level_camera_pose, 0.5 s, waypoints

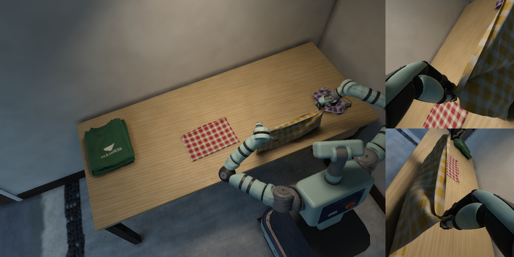R 613 1371 904, 0 100 3, -100 0 7, 0, tips 13 36 105, 18 41 105, 4 38 105. L 245 1371 755, 0 100 5, -5 5 -100, 0, tips 7 -37 104, 18 -38 104, 2 -42 107. Base. Camera 2394, -8 86 50, 100 9 0
R653843476500600503400500507000t500500500i500500500m500500500 L561843439500600505495505400000t500500500i500500500m500500500 B500500500

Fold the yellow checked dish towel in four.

R654843476500600504400500507000t504534482i496478487m501490493 L561843438500600505495505400000t510468483i496519489m502515491
